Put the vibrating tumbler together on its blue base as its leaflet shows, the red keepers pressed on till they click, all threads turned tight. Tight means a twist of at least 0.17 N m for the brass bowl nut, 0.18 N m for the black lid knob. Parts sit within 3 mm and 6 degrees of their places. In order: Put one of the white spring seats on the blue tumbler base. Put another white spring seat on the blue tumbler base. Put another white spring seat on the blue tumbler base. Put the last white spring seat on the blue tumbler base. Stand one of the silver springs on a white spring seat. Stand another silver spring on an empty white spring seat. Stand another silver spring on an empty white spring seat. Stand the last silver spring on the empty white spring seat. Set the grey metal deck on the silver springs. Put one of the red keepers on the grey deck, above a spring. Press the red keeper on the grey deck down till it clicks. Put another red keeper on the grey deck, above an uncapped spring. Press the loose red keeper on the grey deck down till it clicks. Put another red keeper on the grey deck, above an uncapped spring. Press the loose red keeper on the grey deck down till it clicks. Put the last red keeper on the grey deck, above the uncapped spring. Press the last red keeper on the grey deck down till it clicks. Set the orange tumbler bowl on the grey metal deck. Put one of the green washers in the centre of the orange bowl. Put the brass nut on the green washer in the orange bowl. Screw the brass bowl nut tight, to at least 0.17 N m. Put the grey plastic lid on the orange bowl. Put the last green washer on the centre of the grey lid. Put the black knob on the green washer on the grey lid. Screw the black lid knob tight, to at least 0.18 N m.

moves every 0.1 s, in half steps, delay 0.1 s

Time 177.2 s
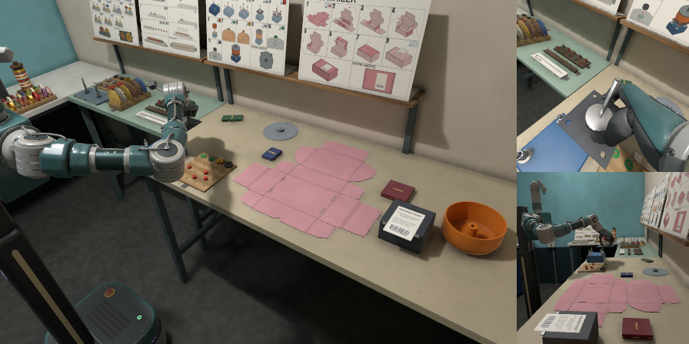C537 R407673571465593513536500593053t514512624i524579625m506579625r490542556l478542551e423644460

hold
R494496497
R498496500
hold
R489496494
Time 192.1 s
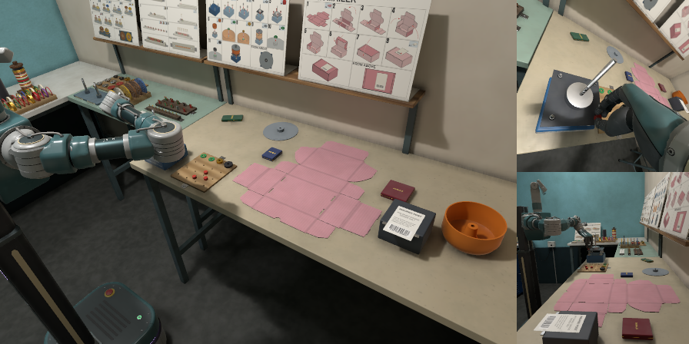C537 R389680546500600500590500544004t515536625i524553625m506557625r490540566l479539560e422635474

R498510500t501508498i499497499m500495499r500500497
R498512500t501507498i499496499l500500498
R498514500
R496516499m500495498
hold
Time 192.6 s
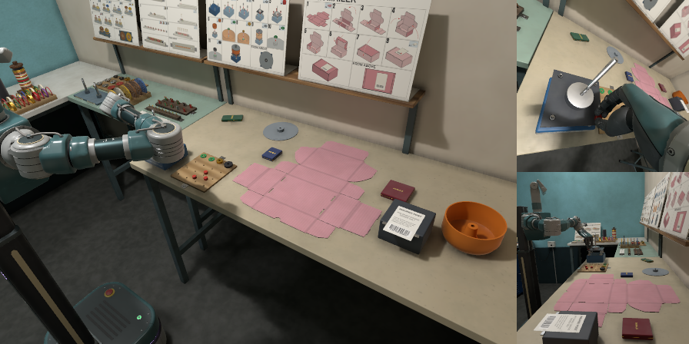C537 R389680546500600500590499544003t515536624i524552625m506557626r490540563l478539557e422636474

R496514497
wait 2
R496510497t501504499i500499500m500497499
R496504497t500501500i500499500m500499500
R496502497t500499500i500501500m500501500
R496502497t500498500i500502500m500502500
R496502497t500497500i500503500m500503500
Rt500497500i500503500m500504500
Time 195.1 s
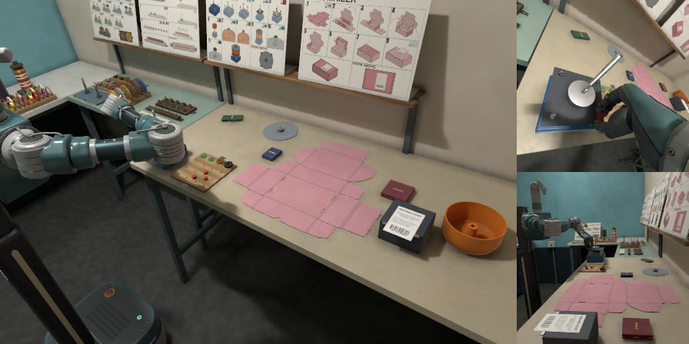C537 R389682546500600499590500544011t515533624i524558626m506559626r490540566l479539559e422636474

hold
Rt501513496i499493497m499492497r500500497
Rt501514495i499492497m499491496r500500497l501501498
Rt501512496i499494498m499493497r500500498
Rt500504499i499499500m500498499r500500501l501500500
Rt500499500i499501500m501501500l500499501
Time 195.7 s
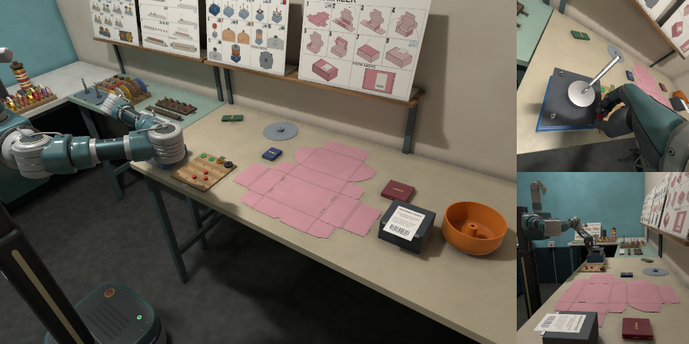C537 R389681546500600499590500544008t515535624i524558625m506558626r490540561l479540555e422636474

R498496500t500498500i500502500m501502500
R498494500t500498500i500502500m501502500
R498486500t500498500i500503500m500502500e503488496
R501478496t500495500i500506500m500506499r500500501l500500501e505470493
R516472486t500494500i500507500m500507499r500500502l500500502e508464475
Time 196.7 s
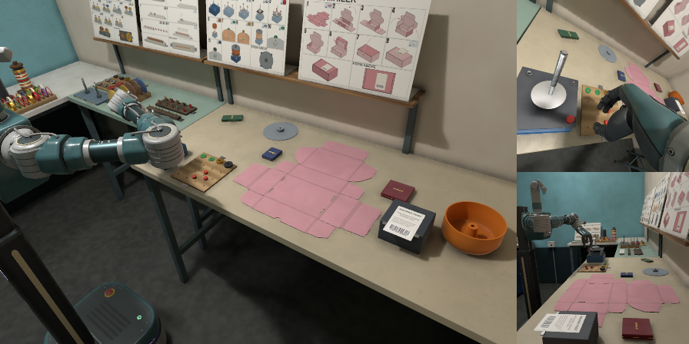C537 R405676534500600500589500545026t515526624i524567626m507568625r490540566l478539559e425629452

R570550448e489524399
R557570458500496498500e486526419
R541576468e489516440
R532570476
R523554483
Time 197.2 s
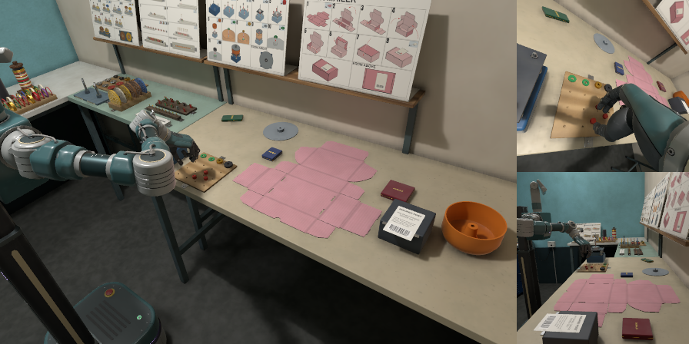C537 R420692524500600499588500548026t515526624i523567626m507568625r490540566l478539559e423634433

R514540486
R507522491
hold
hold
R496498501
R496500501500498500500
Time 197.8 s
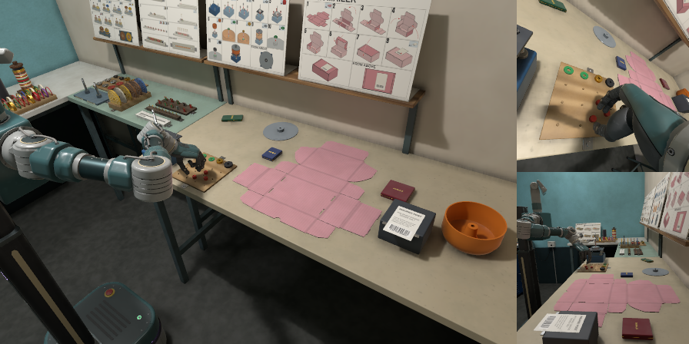C537 R422698522500600499588500548026t515526624i523567626m507568625r490540566l478539559e422635431

R496510501
R498522502500500500500
R498522502
R498516502
R498510500
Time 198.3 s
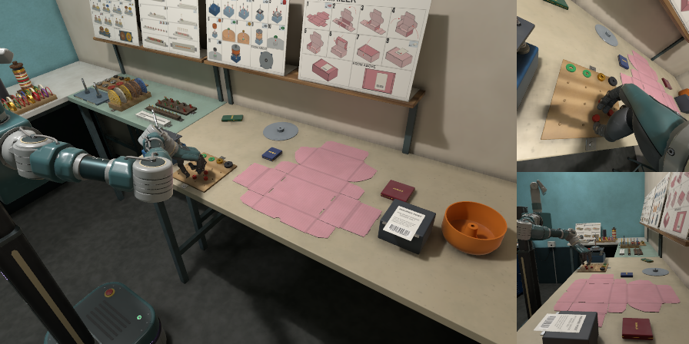C537 R422702523500600499588500548026t515526624i523567626m507568625r490540566l478539559e422637432

R498508500
R498510500
R498512500
hold
hold
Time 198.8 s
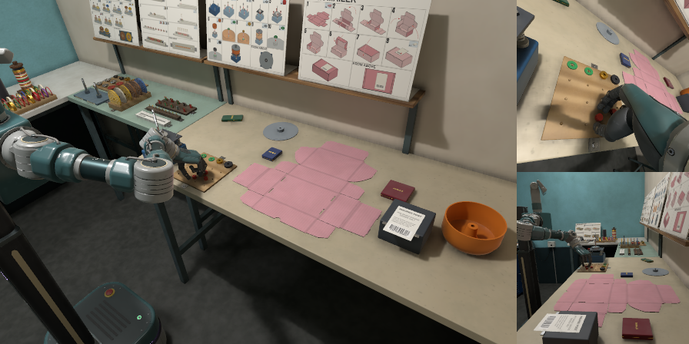C537 R422705523500600499588500548026t515526624i523567626m507568625r490540566l478539559e422638432

hold
Rt500506500i500494500m499495500
hold
Ri500494500
Rt500505500i500494500m500495500
Rt500504500i500494500
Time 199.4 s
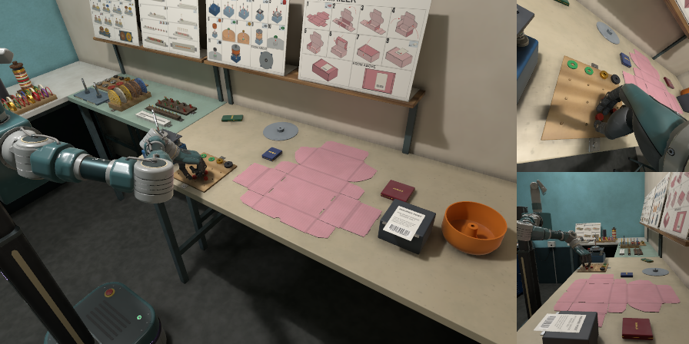C537 R422705523500600500588500548015t515532624i524561626m506563625r490540566l478539559e422638432

Rt500504500i500494500m500495500
R496500499t500500499i500497500m500495500
Rt500503499i500497499m500499500
Rt501508497i499496498m500498498r500500499l501500499
Rt501513497i499495498m500498498r500500497l501500497
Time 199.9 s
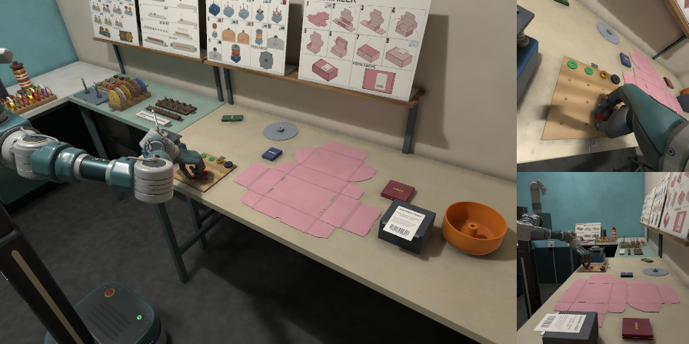C537 R422705523500600500588500548010t515533624i524556626m506559626r490540566l478539559e422638432

R498494500m500497498
R498488500m500496498r500500497
R498480502m500495498r500500497l501500498
R495476503i498494498l501501498
R495470507r500500497l500500498
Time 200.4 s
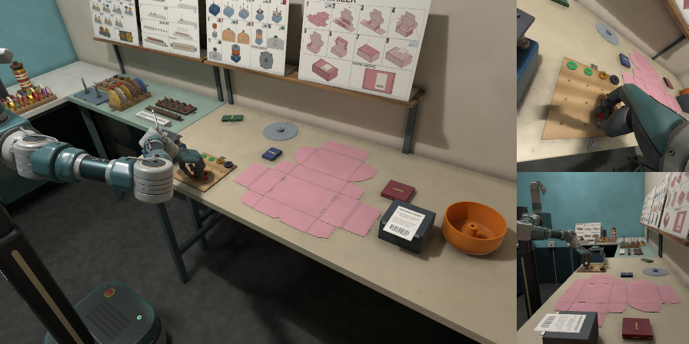C537 R422702523500600500588500548008t515535624i524556626m506560625r490540561l479539556e422637432

R490464515500498500500t502510497r500500497l500500498
R486454524500496500500l500500498
R483442532500492500500i499494498r500501498l500501498
R478432541500486500500
R472426551500482500500r499501499l500501499e508478542
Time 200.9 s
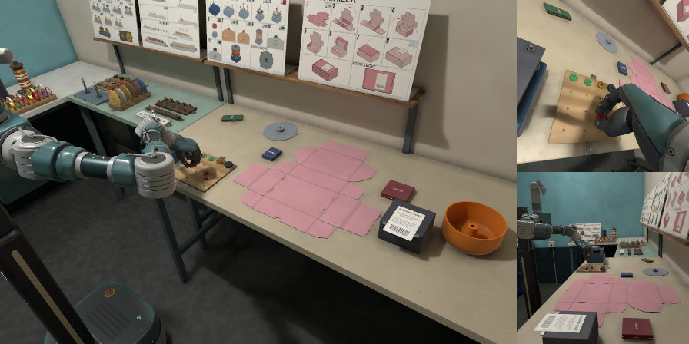C537 R419691528500600500586500552008t515535624i524556626m506560625r491540558l479540552e424634437

R466434564500478500500e510474554
R462448577500476500500r499501499l500501499e508484570
R459466585500476500500e504494579
R457480587500480500500
R460488579500484498500r500502499
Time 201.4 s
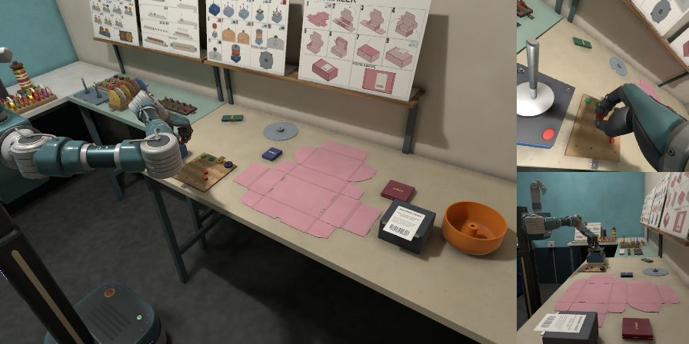C537 R411677547500600499574501568008t515535624i524556626m506560625r490541557l478541551e425631456

R466490570500488498500
R472490554
R478494541502498500500
R484496528
hold
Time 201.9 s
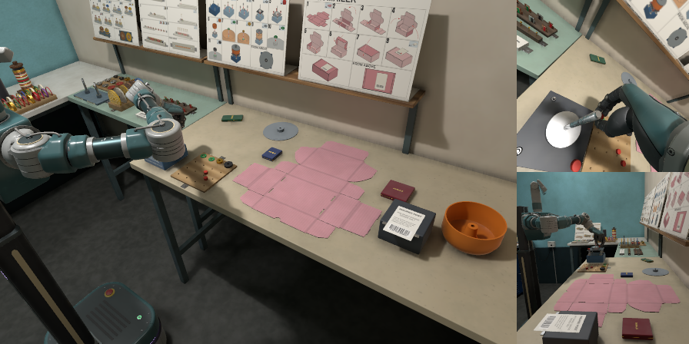C537 R404676563500600499569500573008t515535624i524556626m506560625r490543556l478541551e424631470

hold
R498498498
hold
R498502500
R496510499
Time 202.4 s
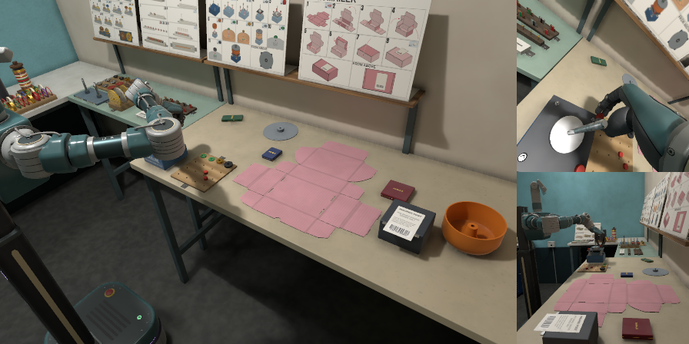C537 R403676564500600500569500573008t515535624i524556626m506560625r490543556l478541551e423631471

R496514499
R496514499
R496512499
R496510499
R496508499
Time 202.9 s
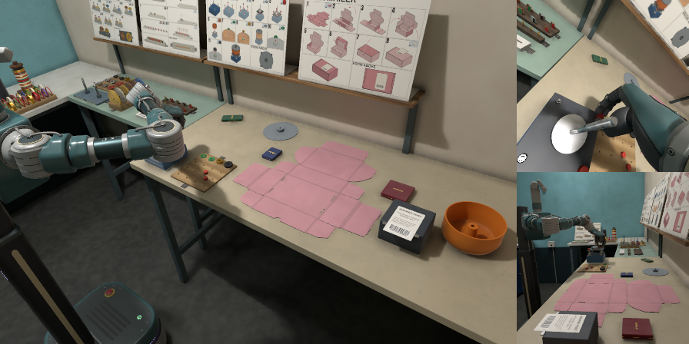C537 R403679563500600500569500573008t515535624i524556626m506560625r490543556l478541551e423633471

R498508500
R498508500
R498506500e500496500
R498504500
R498502500
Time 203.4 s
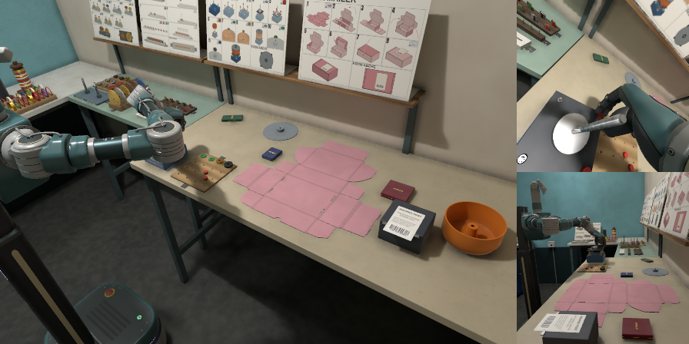C537 R403681563500600500569500573008t515535624i524556626m506559625r490543556l478541551e423633471

hold
hold
Rt501508497i499496498m500496498
Rt500503499i500499499m500499499
Rt500499500i500501500m500501500
R498498500t500499500i500501500m500502500
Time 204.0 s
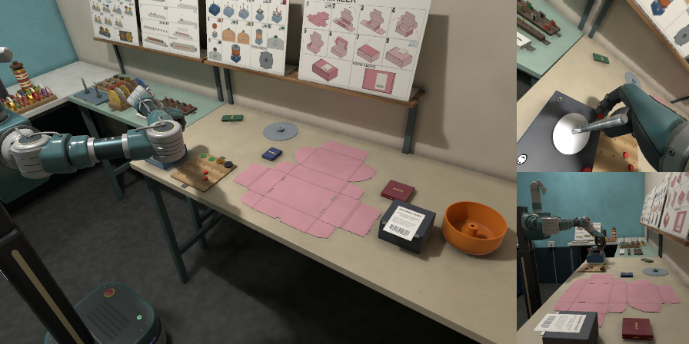C537 R403681563500600500569500573009t515534624i524557625m506560625r490543556l478541551e423633470

R498492500t500498500i500502500m500502500
R498486498t500498500i500503500m500503500
R498488498t500498500m500502500
R496494499i500504500m500500501r500499502l500499501
Rm500499500r500497503l500499503
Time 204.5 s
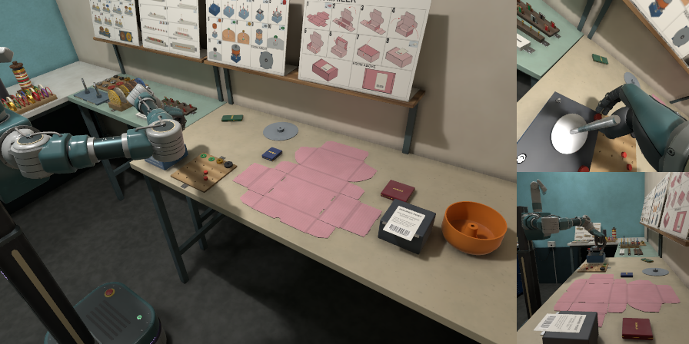C537 R403680563500600500569500573015t515532624i524560625m506563625r490543556l478541551e423632470

Rm500499500r500498506l500499503
Rt500504500i500497500m500497500r500499508l501498507
Rt500505500i500495500m500495500r500500507
Rt500505500i500495500
Rt500505500i500495500m500495500
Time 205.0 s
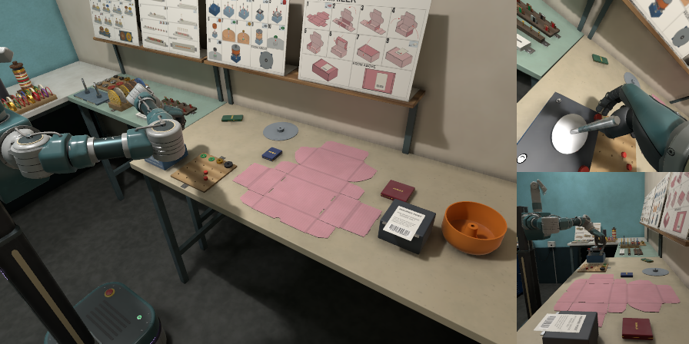C537 R403680563500600500569500573009t515535624i524559625m506559625r490540565l479539559e423632470

Rt500505500i500495500m500495500
R498502500t500501500i500494500m500499500
R498508500t500502499i499497500m500498499
R498510500t501509496i499497498m499495497r500500499l500501499
R498512498t501509497i499499498r500500498
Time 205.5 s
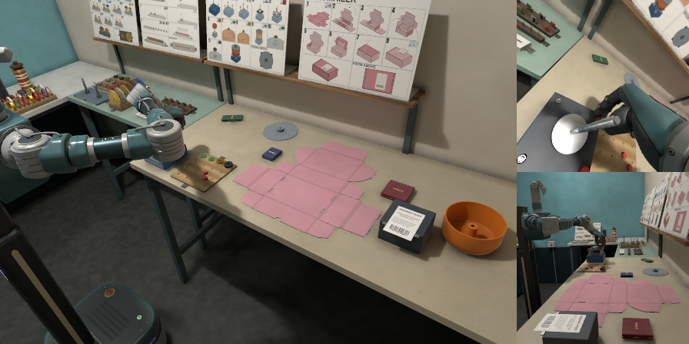C537 R403680563500600500569500573003t515537625i524553626m506557626r490540566l479539559e423632470

R498514498r500500497l500501498
R498514498
Rt501509497i499497499
hold
Rt501511497i499496499m500494498r500501498l501500499
hold
Rt502513496i499495498m500493497l500500499
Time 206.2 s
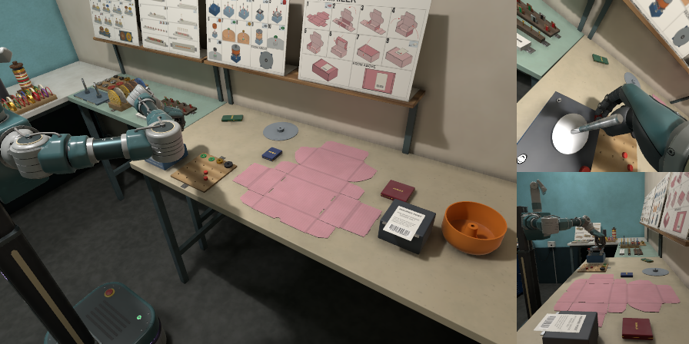C537 R403680563500600500569499573001t515539624i523553625m506557625r490541562l479540557e423633470

hold
Rt502514495m500492496r500500499l500500499
R498508500t501509497i499499499m500495497r500500501l501500500
R498502500t500499500i500505501m500501499r500500502l500500502
R498500500t500493500i501509501m500505499r500500503l500500502
R498498500t500492501i501509501m500506500
Rt500492501i500507501r500500502l500500502
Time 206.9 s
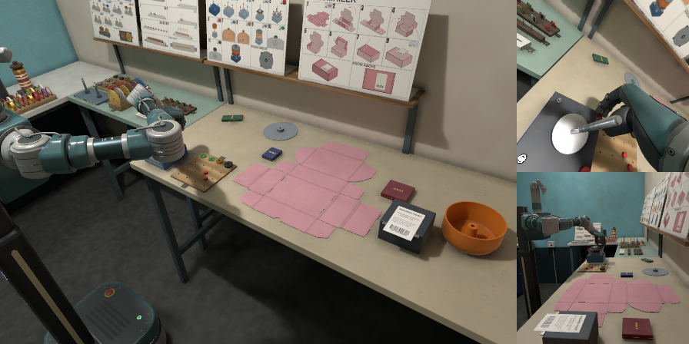C537 R403680563500600500569500573011t515535624i524560625m506561625r490541564l478540557e423633470

Rt500494500i500503500m500502500
R496502497t500498500
R496504499t500501500r500499501
R498508500i500499500l501499501
R498508500
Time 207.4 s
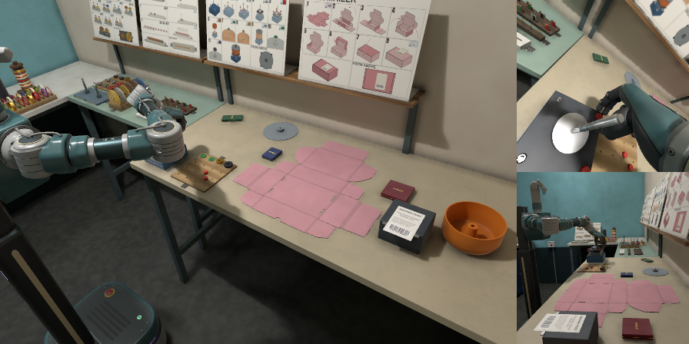C537 R403681563500600500569500573017t515531625i524563625m506563625r490540566l478539559e423633470

R498506500
hold
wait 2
Rt500506499i500495500m500496500
hold
Rt500505500i500495500m500496500
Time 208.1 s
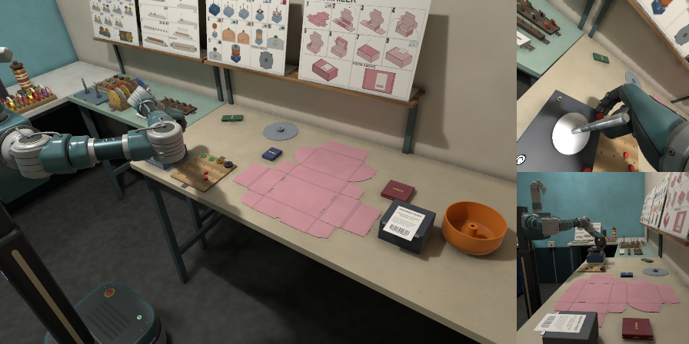C537 R403682563500600500569500573011t515534624i524559625m506560625r490540566l479539560e423634470

Rt500499500i500499500m500496500
Rt501504499i499498499m500499500l500500499
Rt501511496i499495498m500497498r500500498l500500498
R496496499t502516494i498493497m500495497r500500497l501500497
R496492499r500500497
R498490500m500494497r500500497l501501497
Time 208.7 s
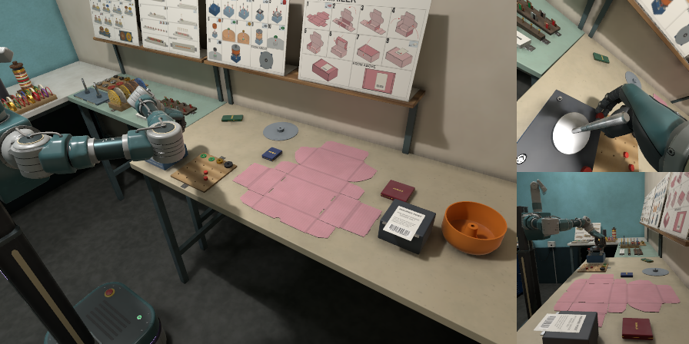C537 R403682563500600500569500573008t515536624i524557625m506559625r490540563l479539557e423633470

R498492500t501515495i499492498m499493497r500500497
Rt501516495r500500497l500500498
Rr500500497l500500498
Rt501512496i498494498m500495498
Rt500504499i499498499m500498499r500500501l500501500
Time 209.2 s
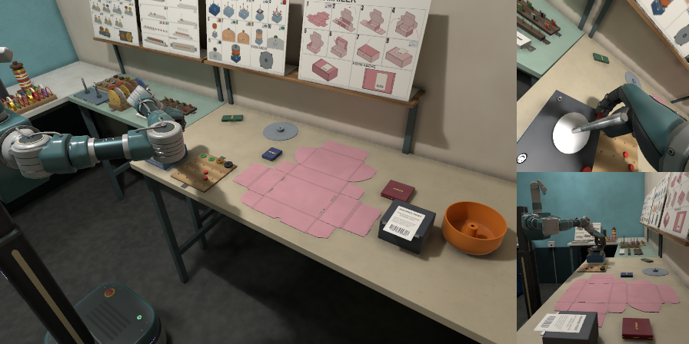C537 R403681563500600500569500573007t515536624i524557626m506558625r490540559l479540554e423633470

Rt500499500i500501500m500501500l500500501
Rt500499500i500501500m500502500
R498496500t500499500i500502500m500502500
R498490500t500498500i500503500m500503500
R501478496t500494500i500508500m500506500r500500501l501500501
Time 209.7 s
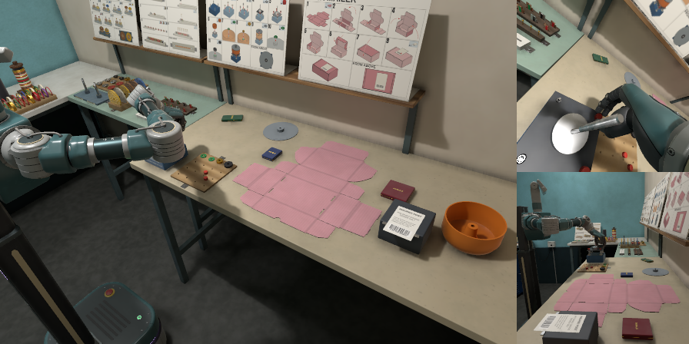C537 R403680563500600500569500573012t515533624i524559626m506561625r490540561l479540555e423633470

R509472483500494500500t500493500i500508500m501506500r500500502l500500502
R523472465500486500500m501505500r500501503l500500504
R540482445500466500500r500501503
R552494433498444500500r500500502l500500502e505490382
R555502431498428500500t500499500r500500502l500500501e500484377
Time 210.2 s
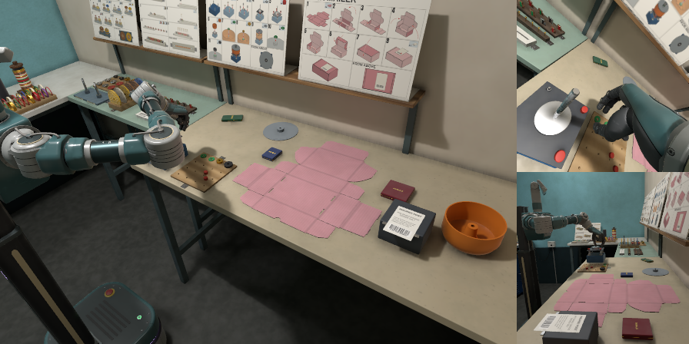C537 R411675553500600499550501587026t515527624i524567626m507567625r491541565l479539559e425630453

R550502437500424500500e492488392
R545508444500424500500e490498420
R540518449500426500500
R537532453500426500500
R537548455500424500500
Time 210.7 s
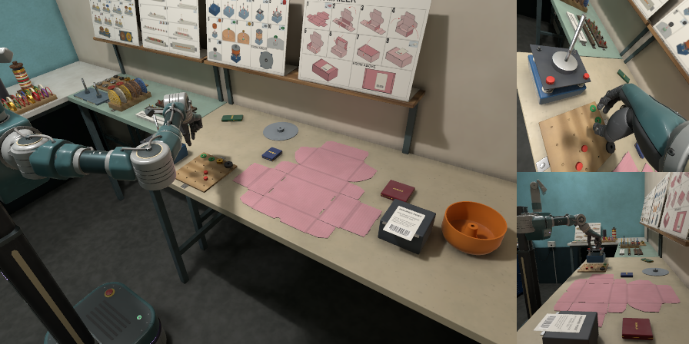C537 R424679539500600499486501599027t515526624i524567626m507567625r491541566l478539559e423630434

R532562458500422500500
R528568464500434500500
R523564469500450500500
R518552476500472500500
R513540482
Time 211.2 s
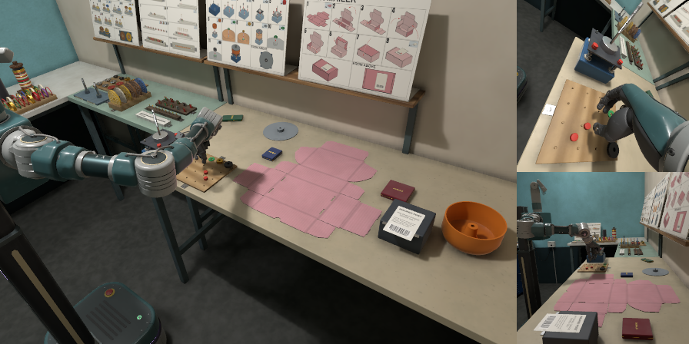C537 R431695530500600499440500580027t515526624i524567626m507567625r491541566l478539559e423636436

R506522489500498498500
hold
hold
hold
R496510499
R496522499
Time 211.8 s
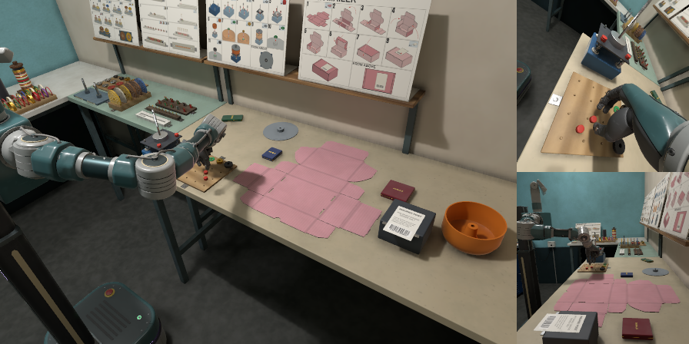C537 R432698528500600500439500579027t515526624i524567626m507567625r491541566l478539559e423637436

R496524497
R498516498
R498510500
R496508501
R496510499
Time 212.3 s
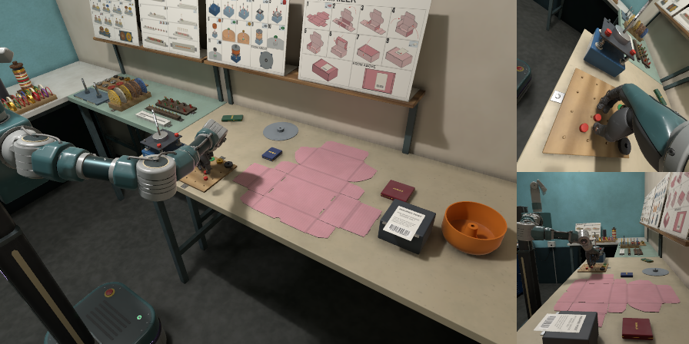C537 R432703528500600500439500579027t515526624i524567626m507567625r491541566l478539559e423639436

R496512499
R498508500
hold
hold
hold
Rt500505500i500494500m500496500
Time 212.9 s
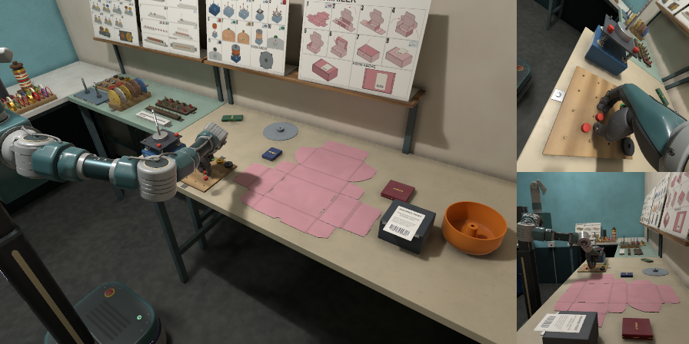C537 R432705528500600500439500579027t515526624i524567626m507567625r491541566l478539559e423639436

hold
Rt500505500i500494500m500496500
Rt500504500i500494500m500496500
Rt500504500i500494500m500496500
Rt500504500i500494499m500496500
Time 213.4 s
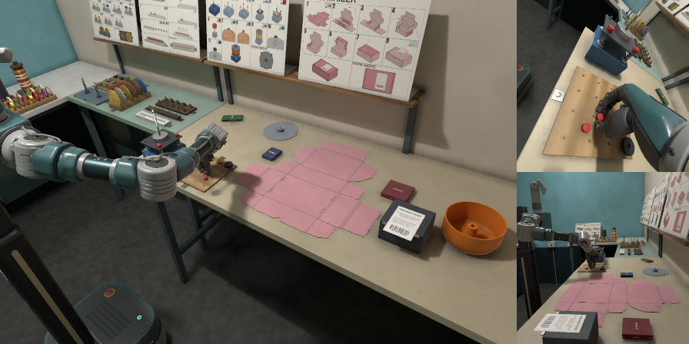C537 R432705528500600500439500579012t515533624i524558626m507561625r491541566l478539559e423639436

Rt500504500i500493499m500496500
Rt500499500i499499500m500495500
Rt500504499i499498500m500499500
Rt501509497i498497498m499498498r499500499l500500499
Rt501513496i499495498r499500497l501500497
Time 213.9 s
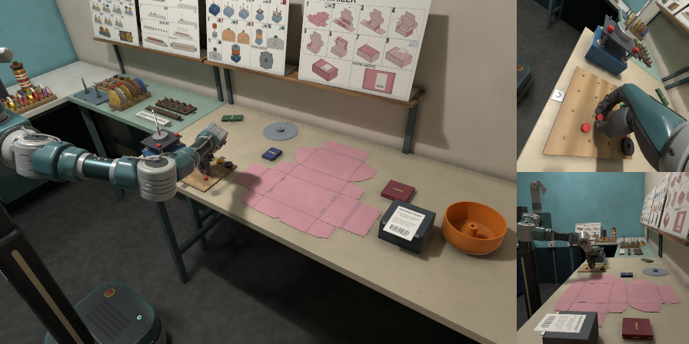C537 R432705528500600500439501579009t515533625i524556626m506559625r490541566l478539559e423639436

Rt501509497i499496498
R496494499t501509498i499495499m500496499r500500497
R496486499t501508498r500500497l501500498
R496478501l501500498
R493476503i499495498m500495498r500500497l500500498e502490502
